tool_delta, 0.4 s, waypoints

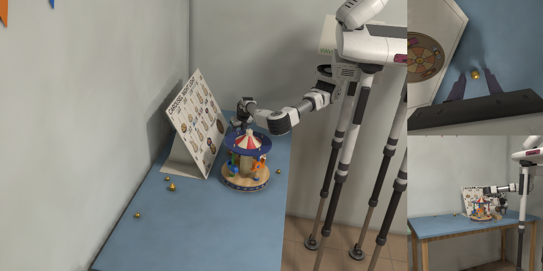R 215 1087 1869, -13 95 28, 91 0 41, 42. Base. Camera 1912, 1 51 86, 100 -3 0

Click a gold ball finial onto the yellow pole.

R498500507500500500500 B500500500
